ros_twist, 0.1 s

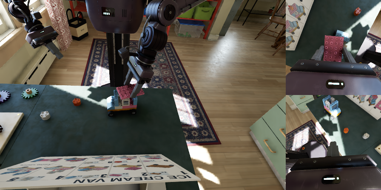R 331 -240 157, 35 62 -71, 87 -50 0, 0. L 520 78 148, 12 -32 -94, -94 -35 -1, 63. Base. Camera 942 61 553, -69 12 -72, 6 99 10

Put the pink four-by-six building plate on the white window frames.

right_twist: {linear: {x: -0.003, y: 0.002, z: 0.002}, angular: {x: 0.00, y: 0.00, z: 0.00}}
right_gripper: {position: 0.000}
left_twist: {linear: {x: -0.075, y: 0.005, z: -0.053}, angular: {x: 0.01, y: 0.03, z: -0.58}}
left_gripper: {position: 0.053}
cmd_vel: {linear: {x: 0.000, y: 0.000}, angular: {z: 0.00}}
